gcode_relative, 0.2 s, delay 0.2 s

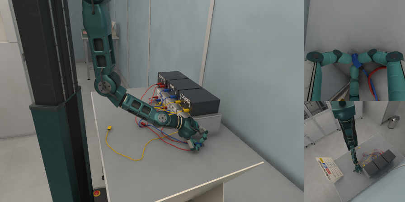R 508 36 9, 59 13 -80, -78 -17 -60, 16, tips 0 -15 137, 14 8 138, -16 9 138. Base. Camera 328 -772 596, -6 90 -42, 100 8 3

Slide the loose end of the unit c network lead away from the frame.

G91 G1 X0.0 Y0.0 Z0.0 A0.0 B0.0 C0.0 S13.6
M100 (thumb) 0.0 2.2 0.0
